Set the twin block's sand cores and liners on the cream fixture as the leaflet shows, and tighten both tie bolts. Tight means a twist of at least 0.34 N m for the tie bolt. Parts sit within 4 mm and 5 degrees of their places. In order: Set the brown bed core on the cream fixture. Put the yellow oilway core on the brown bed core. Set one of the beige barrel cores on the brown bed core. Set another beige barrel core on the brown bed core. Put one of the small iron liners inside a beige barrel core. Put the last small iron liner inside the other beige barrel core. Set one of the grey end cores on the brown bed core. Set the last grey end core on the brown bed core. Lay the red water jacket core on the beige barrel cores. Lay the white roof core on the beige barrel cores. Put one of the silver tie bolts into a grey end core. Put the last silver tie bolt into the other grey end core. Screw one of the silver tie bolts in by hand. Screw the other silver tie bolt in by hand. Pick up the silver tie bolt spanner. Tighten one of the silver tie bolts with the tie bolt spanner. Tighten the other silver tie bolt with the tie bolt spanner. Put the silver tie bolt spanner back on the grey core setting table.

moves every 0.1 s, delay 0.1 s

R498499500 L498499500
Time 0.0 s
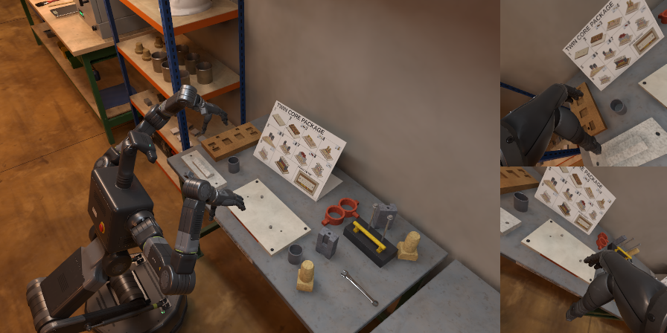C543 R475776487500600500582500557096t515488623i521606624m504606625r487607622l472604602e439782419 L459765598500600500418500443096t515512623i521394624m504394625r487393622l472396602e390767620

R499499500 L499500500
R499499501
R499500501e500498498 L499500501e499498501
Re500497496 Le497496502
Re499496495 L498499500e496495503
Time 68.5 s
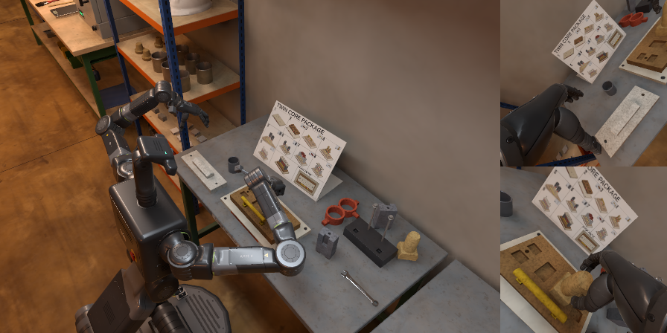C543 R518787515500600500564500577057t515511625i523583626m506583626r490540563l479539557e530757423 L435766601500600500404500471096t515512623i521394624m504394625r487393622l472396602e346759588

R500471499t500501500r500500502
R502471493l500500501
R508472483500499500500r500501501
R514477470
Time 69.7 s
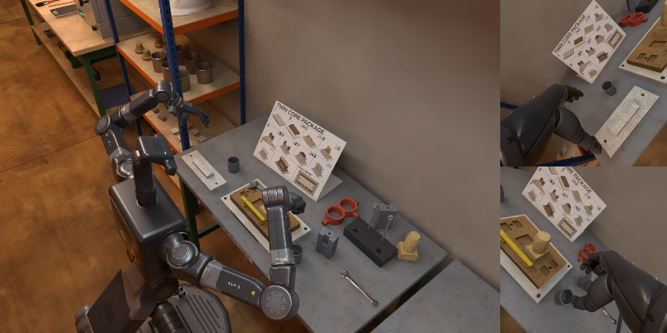C543 R532767473500600500561500579056t515511625i523583626m506582626r490540566l479539560e520754385 L435766601500600500404500471096t515512623i521394624m504394625r487393622l472396602e346759588

R521489445
R521489447
R521491450
R517496458
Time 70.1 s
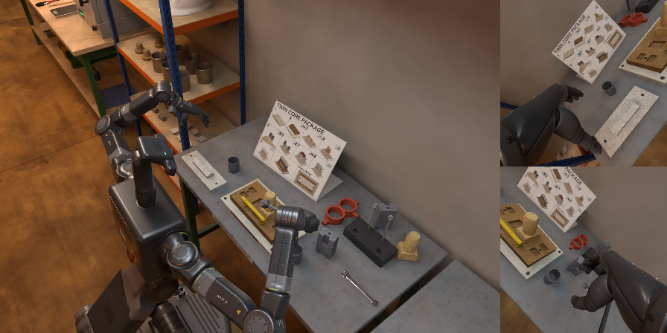C543 R541763450500600501561499579056t515511625i523583626m506582626r490540566l479539560e508756368 L435766600500600500404500471096t515512623i521394624m504394625r487393622l472396602e346759588

R512505473
R506509486
R503507495
R501502499499500500500
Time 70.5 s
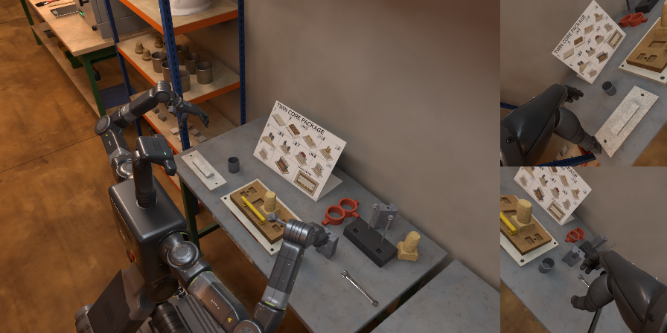C543 R545765440500600501561499579056t515511625i523583626m506582626r490540566l479539560e501757361 L435766600500600500404500471096t515512623i521394624m504394625r487393622l472396602e346759588

hold
R500499501
hold
hold
R500500501
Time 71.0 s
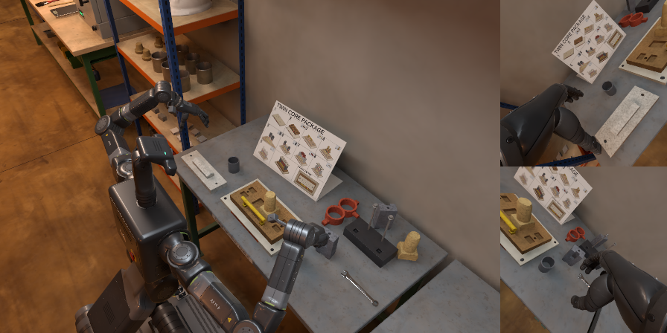C543 R545765440500600500561500579056t515511625i523583626m506582626r490540566l479539560e501757361 L435766600500600500404500471096t515512623i521394624m504394625r487393622l472396602e346759588

R500500502
hold
hold
hold
B502499500
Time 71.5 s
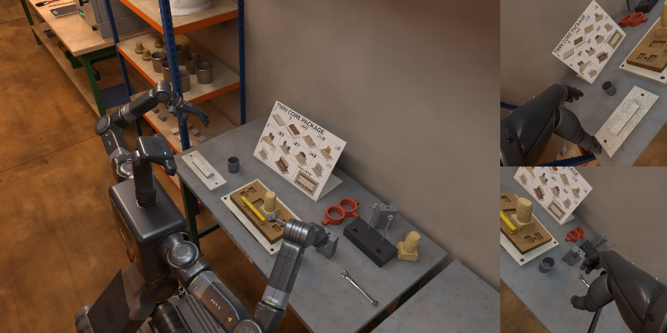C543 R545765440500600500561500579056t515511625i523583626m506582626r490540566l479539560e501757361 L435766600500600500404500471096t515512623i521394624m504394625r487393622l472396602e346759588

B512495500
B526489500
B539483500
B546480500
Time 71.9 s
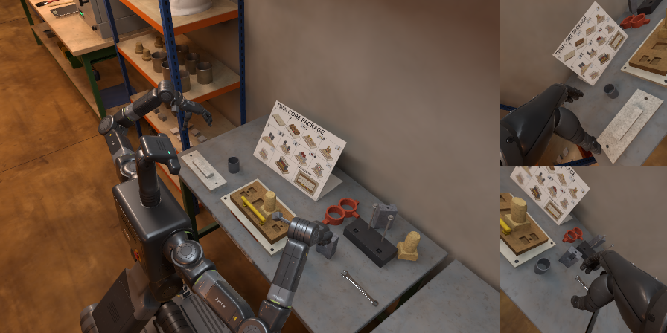C543 R552764441501600500561499579056t515511625i523583626m506582626r490540566l479539560e507757363 L441766602501600500404501471096t515512623i521394624m504394625r487393622l472396602e352759589

B547479500
B541482500
B530487500
B514494500
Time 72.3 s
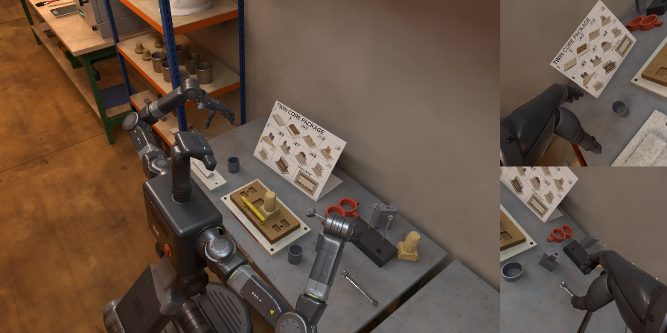C543 R576766446499600500561500579056t515511625i523583626m506582626r490540566l479539560e528758367 L465766606500600500404500471096t515512623i521394624m504394625r487393622l472396602e373759593

hold
hold
hold
hold
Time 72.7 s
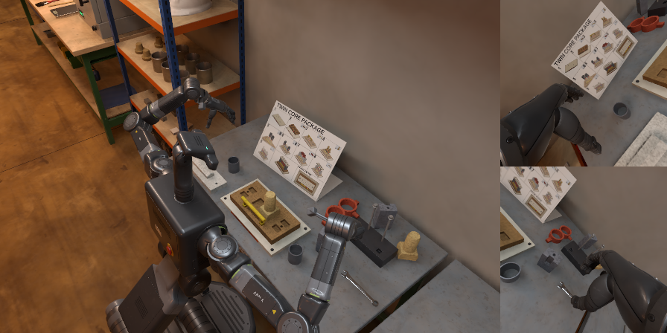C543 R575764446501600500561500579056t515511625i523583626m506582626r490540566l479539560e532757367 L464766606501600500404501471096t515512623i521394624m504394625r487393622l472396602e376759593

hold
hold
hold
hold
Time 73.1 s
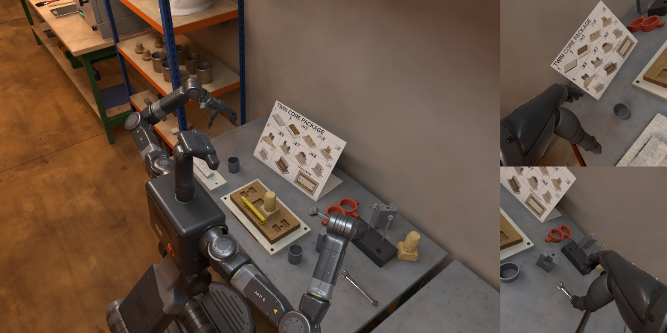C543 R576765446500600500561500579056t515511625i523583626m506582626r490540566l479539560e532757367 L466766606500600500404500471096t515512623i521394624m504394625r487393622l472396602e377759594

R499500500 L499500500
Re498497498 Le498497499
R501501500e496492497 L501501500e495492497
Re494487495 Le492486495
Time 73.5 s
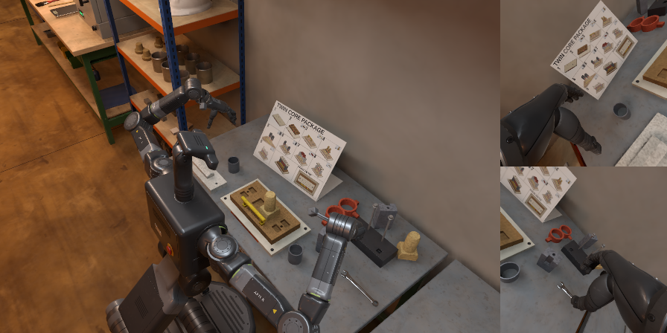C543 R576765446500600500561500579056t515511625i523583626m506582626r490540566l479539560e532757367 L466766606500600500404500471096t515512623i521394624m504394625r487393622l472396602e376759593

Re492484494 Le490482494
Re492483494 Le490481494
R500500500e492483494 Le491481494
Re494484495 Le492483495
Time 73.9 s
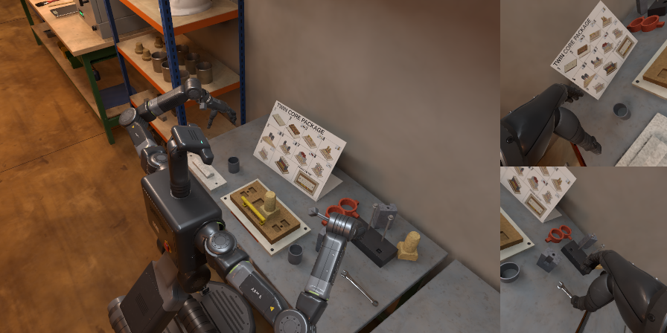C543 R576765446500600500561500579056t515511625i523583626m506582626r490540566l479539560e529751365 L466766606500600500404500471096t515512623i521394624m504394625r487393622l472396602e373752591

R501499500e495487496 L500499501e494486496
Re497491498 Le496490498
R500499500
L501499500
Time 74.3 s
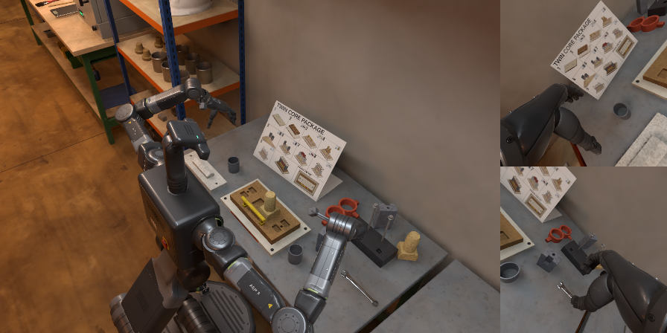C543 R576765446500600500561500579056t515511625i523583626m506582626r490540566l479539560e527746363 L465766606500600500404500471096t515512623i521394624m504394625r487393622l472396602e370746590

hold
hold
hold
B500499500
B500491500
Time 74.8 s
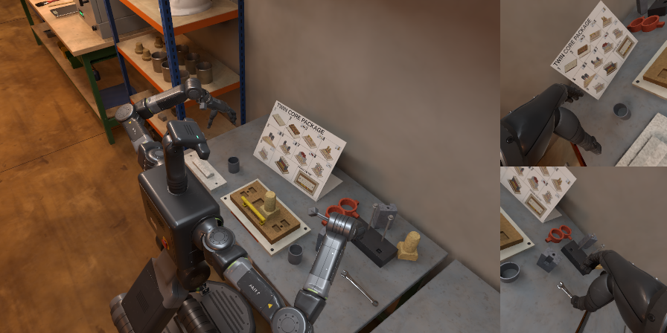C543 R576765446500600500561500579056t515511625i523583626m506582626r490540566l479539560e526745363 L466766606500600500404500471096t515512623i521394624m504394625r487393622l472396602e370746590

R501500500 B499477500
B498466500
B497466500
B498475500
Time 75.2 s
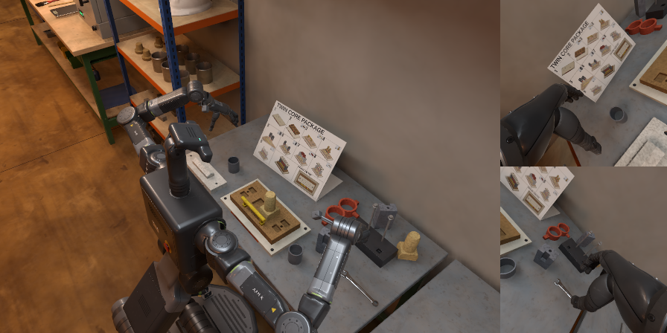C543 R580765440500600499561500580056t515511625i523583626m506582626r490540566l479539560e531745355 L470767600501600500404500471096t515512623i521394624m504394625r487393622l472396602e375746583

hold
hold
hold
hold
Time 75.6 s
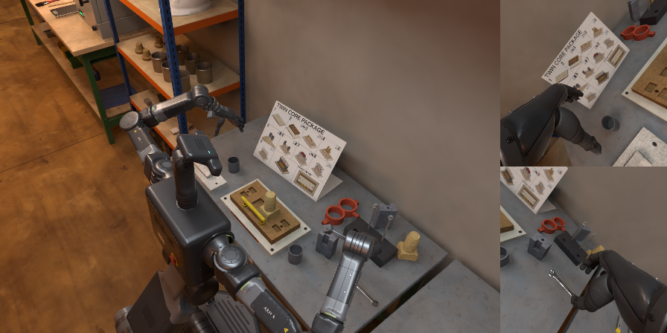C543 R584765432500600500561500579056t515511625i523583626m506582626r490540566l479539560e535745350 L474766592500600501404500471096t515512623i521394624m504394625r487393622l472396602e378746576

hold
hold
hold
hold
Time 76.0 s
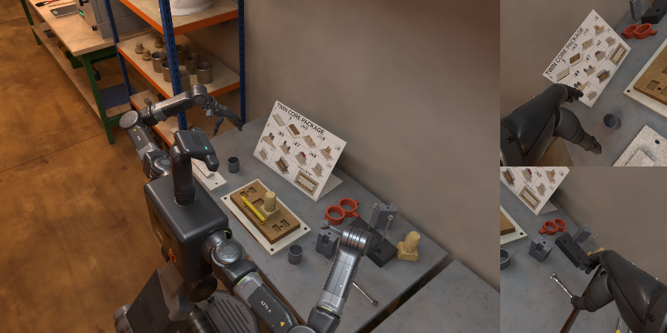C543 R583765433500600500561500579056t515511625i523583626m506582626r490540566l479539560e534745350 L473766593500600500404500471096t515512623i521394624m504394625r487393622l472396602e378746577

hold
hold
hold
R501501500 L501500500
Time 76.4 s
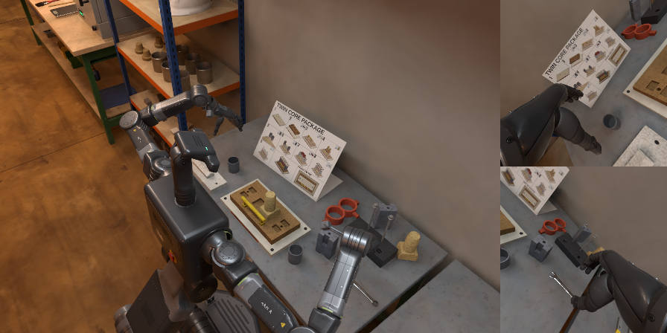C543 R583765433500600500561500579056t515511625i523583626m506582626r490540566l479539560e534745350 L473766594500600500404500471096t515512623i521394624m504394625r487393622l472396602e378746577

Re498495498 Le498494499
Re496489497 Le496488497
Re495484496 L500500500e494483496
Re495483496 Le494482496
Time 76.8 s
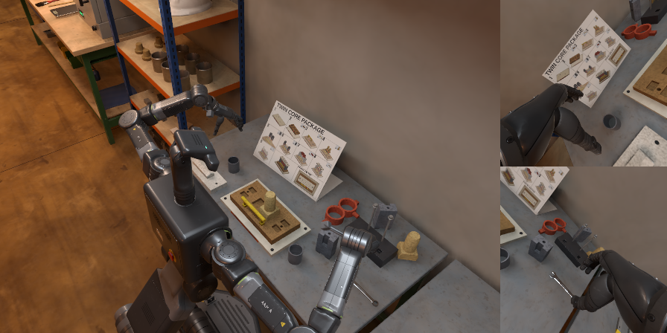C543 R584765433500600500561500579056t515511625i523583626m506582626r490540566l479539560e533743350 L473766594500600500404501471096t515512623i521394624m504394625r487393622l472396602e377744576

Re495483496 Le495482497
Re495483497 L501500501e496482497
R501500500e496485497 L501499501e496484498
Re497489498 Le497488498
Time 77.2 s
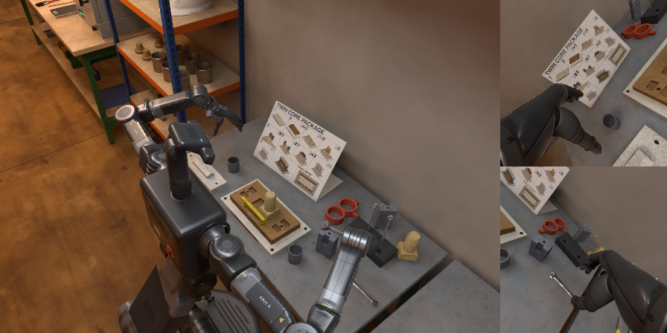C543 R583765433500600500561500579056t515511625i523583626m506582626r490540566l479539560e531736348 L473766593500600500404500471096t515512623i521394624m504394625r487393622l472396602e375736575

R500499500 L500499500
hold
hold
hold
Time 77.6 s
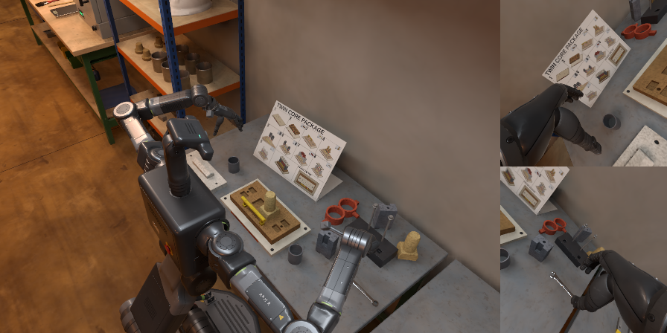C543 R583766433500600500561500579056t515511625i523583626m506582626r490540566l479539560e531733348 L473766593500600500404500471096t515512623i521394624m504394625r487393622l472396602e375733575

hold
hold
B498497507
B495491519
B492485532
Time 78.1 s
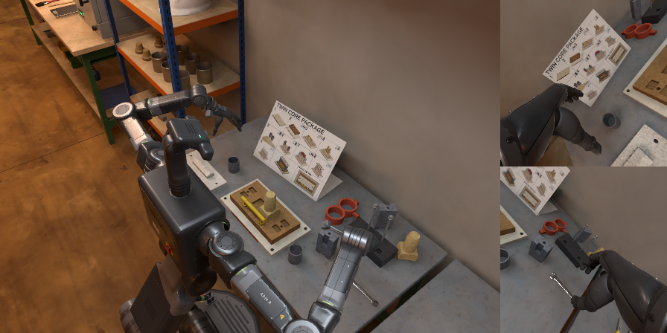C543 R584765435500600500560500580056t515511625i523583626m506582626r490540566l479539560e531734348 L471766593500600500405500470096t515512623i521394624m504394625r487393622l472396602e374733574

B489479544
B486474554
B484470563
B483468568
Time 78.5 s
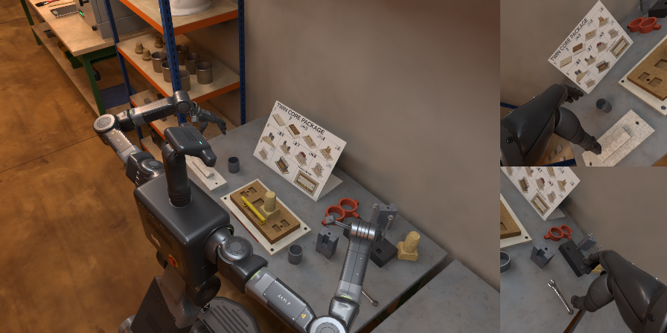C543 R587765443500600500547500588056t515511625i523583626m506582626r490540566l479539560e546734350 L453766584500600500410500456096t515512623i521394624m504394625r487393622l472396602e361733553

B482465574
B482465574
B482465574
B483467568
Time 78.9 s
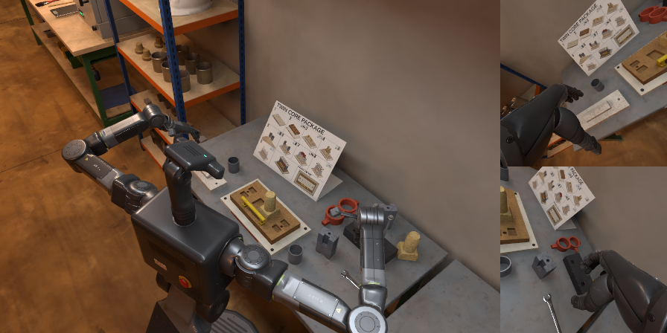C543 R589765458500600500526500596056t515511625i523583626m506582626r490540566l479539560e570734358 L427766565500600500422501437096t515512623i521394624m504394625r487393622l472396602e344733515

B484469564
B486474555
B489480544
B492485533
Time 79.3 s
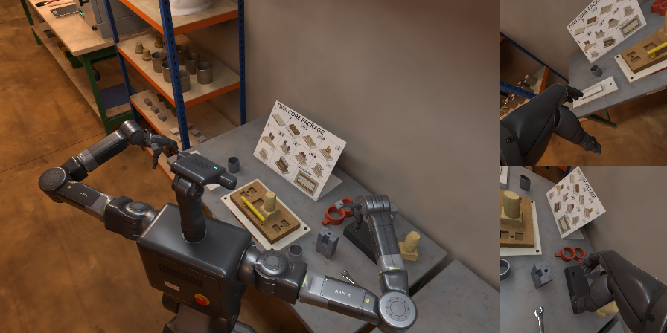C543 R590765469500600500508500600056t515511625i523583626m506582626r490540566l479539560e590734369 L411766545500600501435501424096t515512623i521394624m504394625r487393622l472396602e338733480

B495491520
B498496508
hold
hold
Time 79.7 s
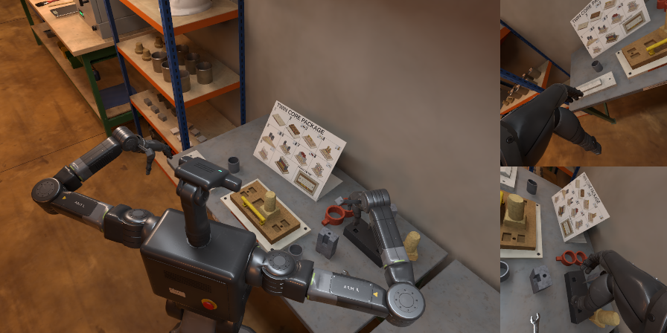C543 R589765473500600500503500600056t515511625i523583626m506582626r490540566l479539560e596734374 L406766539500600500439501421096t515512623i521394624m504394625r487393622l472396602e337733467

hold
hold
R502499500t500499500m500501500
R506493499500504500500i500501500m500502500
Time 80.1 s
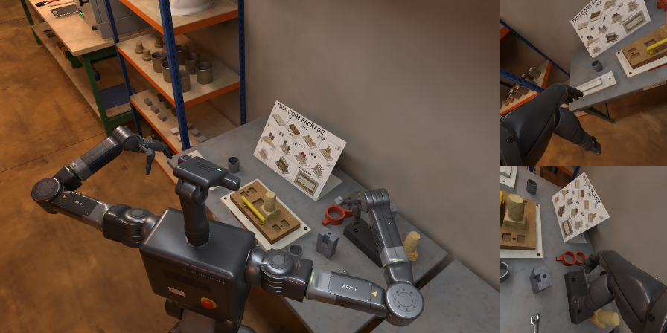C543 R589765473500600500503500600056t515511625i523583626m506582626r490540566l479539560e596734373 L406766540500600500439500421096t515512623i521394624m504394625r487393622l472396602e337733467

R513487499500508500500
R527488498500512500500t500499500
R540494498500516500500
R549499500500518500500
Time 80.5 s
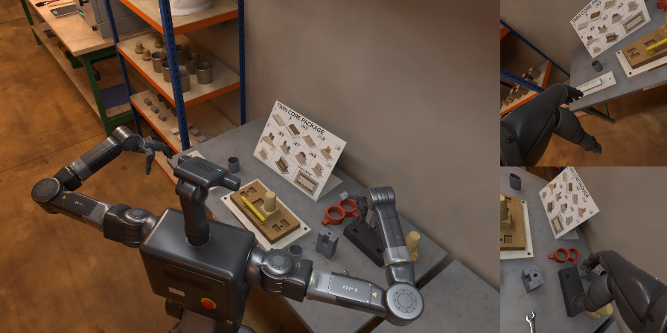C543 R597761472500600500516500599058t515511625i523584626m506584626r490540566l479539560e596733373 L406766540500600500439500421096t515512623i521394624m504394625r487393622l472396602e337733467

R552502502500519500500
R552504504500518500500
R553505505500518499500
R552508503500517499500
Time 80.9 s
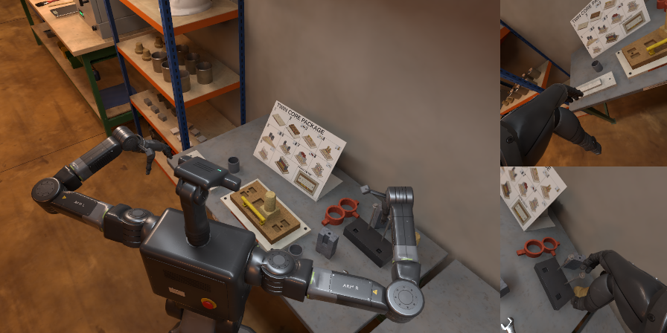C543 R619762473499600500542500591059t515510625i523584626m506584626r490540566l479539560e597734376 L406766540500600500439500421096t515512623i521394624m504394625r487393622l472396602e337733467

R550513500500517499500
R549520498500518499500
R545526498500518499500
R539533499500518500500
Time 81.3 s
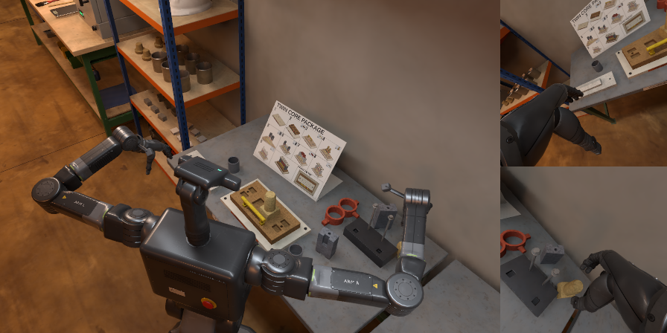C543 R640769473499600500563500577059t515510625i523584626m506584626r490540566l479539560e598735381 L406766540500600500439500421096t515512623i521394624m504394625r487393622l472396602e337733467

R531538500500517499500
R520537500500513499500
R509530501500509499500
R503517501
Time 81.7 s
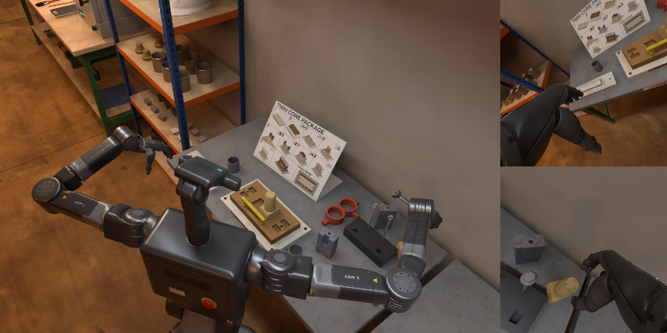C543 R651784473499600500578500562059t515510625i523584626m506584626r490540566l479539560e599737386 L407766540500600500439500421096t515512623i521394624m504394625r487393622l472396602e337733467

hold
hold
hold
hold
R499507501500501500500
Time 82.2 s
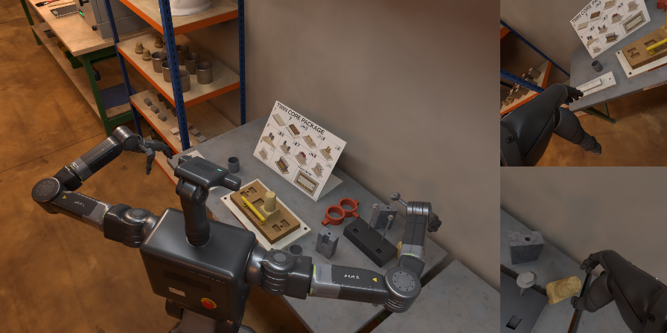C543 R652787473500600500580500560059t515510625i523584626m506584626r490540566l479539560e599738386 L406766540500600500439500421096t515512623i521394624m504394625r487393622l472396602e337733467

R499516501
R498520501
R499519501
R499519501e500501501
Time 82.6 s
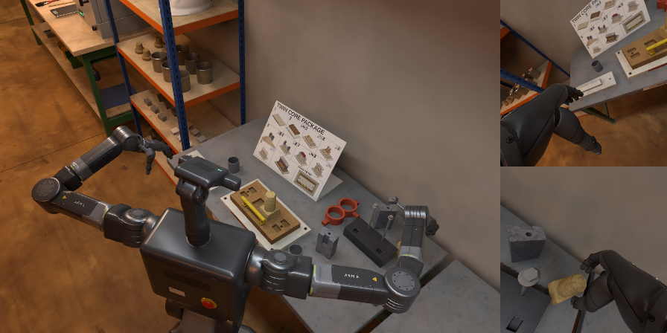C543 R651793473500600500580500560059t515510625i523584626m506584626r490540566l479539560e599739387 L406766540500600500439500421096t515512623i521394624m504394625r487393622l472396602e337733467

R500516500e501499503
R500509501
hold
hold
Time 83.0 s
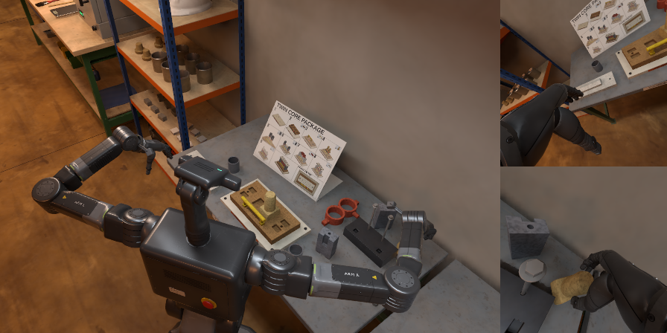C543 R651799473500600500580500560059t515510625i523584626m506584626r490540566l479539560e599739387 L406766540500600500439500421096t515512623i521394624m504394625r487393622l472396602e337733467

Rt500503500i500499500m500497500
Rt500505500i500496500m500494500
hold
Rt500504500i500496500m500494500
Rt500504500i500495500m500494500
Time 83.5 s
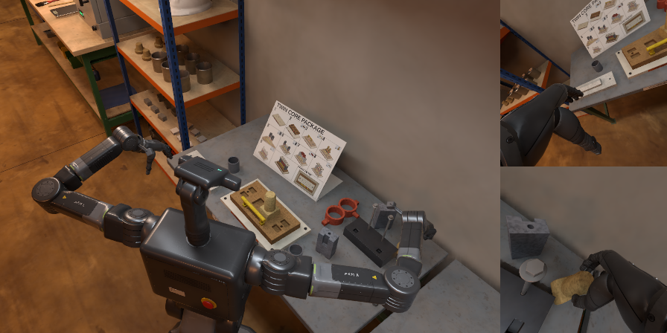C543 R651799473500600500580500560050t515514625i523580626m506579626r490540566l479539560e599739387 L406766540500600500439500421096t515512623i521394624m504394625r487393622l472396602e337733467

Rt500504500i500495500m500494500
Rt500504500i500494500m500494500
Rt500499499i500494499m500499499
Rt500499500i500493500
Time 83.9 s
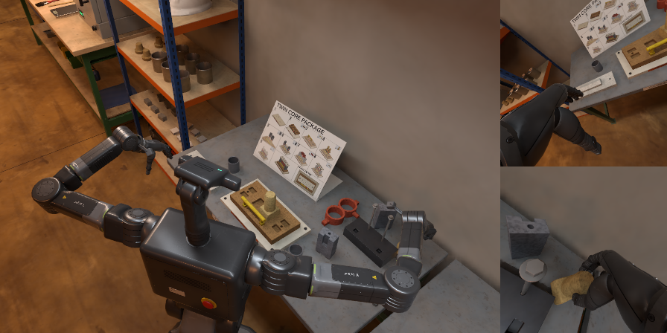C543 R651799473500600500580500560043t515516625i524574626m506574626r490540566l479539560e599739387 L406766540500600500439500421096t515512623i521394624m504394625r487393622l472396602e337733467

Rt500506499i500497499m500495498
Rt501516498i500495499m500492498r500500498l500500498
Rt502524496i499492498m500488497r500500497l501500497
Rt502524495i499490498
Ri499489497m499487496r500500497l501501497
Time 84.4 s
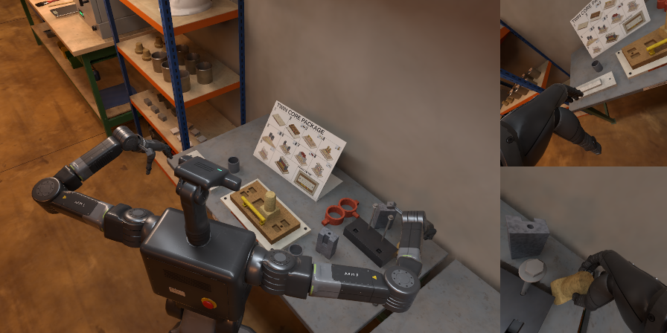C543 R651799473500600500580500560041t515517624i524573626m507573625r490540564l479539558e599739387 L406766540500600500439500421096t515512623i521394624m504394625r487393622l472396602e337733467

R499494500r500500497
R499484500l500500498
R500474500r500500497l500500498
R500468501
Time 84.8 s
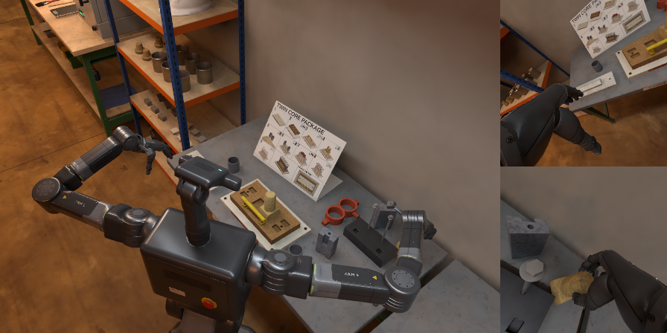C543 R651797473500600500580500560040t515518624i524573625m506573625r490540561l479540555e599739387 L407766540500600500439500421096t515512623i521394624m504394625r487393622l472396602e337733467

R499466501i498489498r500501497l500501498
R498465501
R498462501500499500500
R498455501500498500500i499489498r499501499l500501498
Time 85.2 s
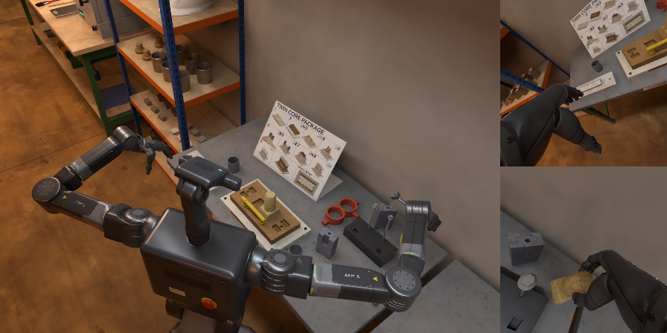C543 R651785473500600500580500560040t516518624i523573625m506573625r490541558l479540553e599737387 L407766540500600500439500421096t515512623i521394624m504394625r487393622l472396602e337733467

R497448503500498500500
R495443505500498500500
R492442510500498500500t501523495r500501499
R488444514
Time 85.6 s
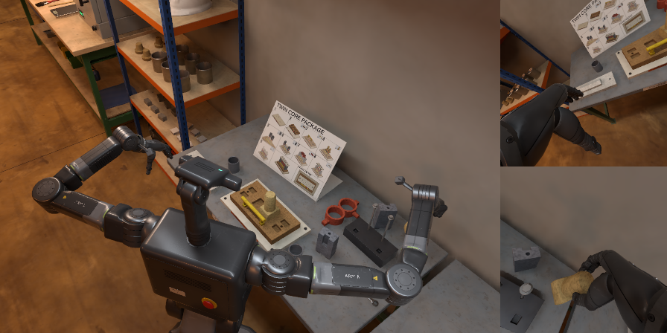C543 R651765474500600500579500562040t515518624i524573625m506573625r490542557l478541551e599735389 L407766540500600500439500421096t515512623i521394624m504394625r487393622l472396602e337733467

R481452520499499500500e501486526 Le501500500
R474461526500498500500
R467472532500498500500
R461484535500498500500
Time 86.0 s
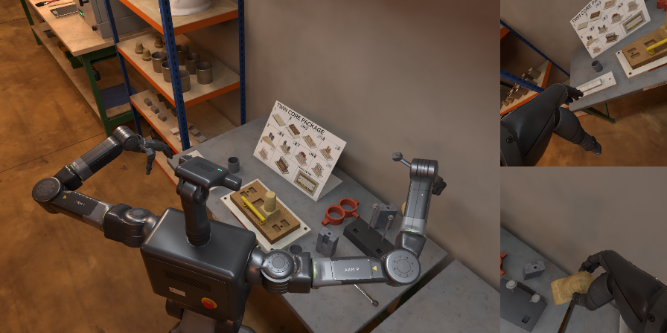C543 R644745482500600500577500564040t515518625i524573625m506573625r490543556l478541551e600730399 L407766540500600500439500421096t515512623i521394624m504394625r487393622l472396602e337733467

R456492535500498500500
R454495533500497500500
R453496531500495500500
R452496529500494500500e495495522
